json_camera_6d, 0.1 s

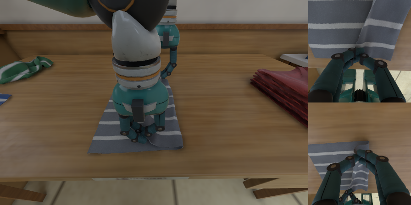R 30 -109 384, 0 75 67, 100 -2 2, 0, tips 0 -9 145, 12 2 146, -12 4 147. L -21 76 244, 0 75 66, 100 0 0, 0, tips 0 -4 142, 12 3 142, -12 -4 144. Base. Head 0 42. Camera 1050, 0 -74 -67
{"right": {"position": [0.030, -0.109, 0.384], "rotation": [-0.032, -0.665, 0.746, 0.999, -0.020, 0.024], "gripper": 0.000, "thumb": [0.000, -0.009, 0.145], "index": [0.012, 0.002, 0.146], "middle": [-0.012, 0.004, 0.147]}, "left": {"position": [-0.021, 0.076, 0.244], "rotation": [-0.004, -0.665, 0.747, 1.000, -0.004, 0.002], "gripper": 0.000, "thumb": [0.000, -0.004, 0.142], "index": [0.012, 0.003, 0.142], "middle": [-0.012, -0.004, 0.144]}, "base": [0.000, 0.000, 0.000], "head": [-0.001, 0.733]}

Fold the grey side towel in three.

{"right": {"position": [0.018, -0.096, 0.396], "rotation": [-0.032, -0.664, 0.747, 0.999, -0.022, 0.024], "gripper": 0.000, "thumb": [0.000, 0.018, 0.129], "index": [0.012, -0.017, 0.135], "middle": [-0.012, -0.017, 0.134]}, "left": {"position": [-0.021, 0.076, 0.244], "rotation": [-0.004, -0.664, 0.747, 1.000, -0.003, 0.002], "gripper": 0.000, "thumb": [0.000, -0.022, 0.129], "index": [0.012, 0.014, 0.136], "middle": [-0.012, 0.012, 0.136]}, "base": [0.000, 0.000, 0.000], "head": [-0.001, 0.733]}
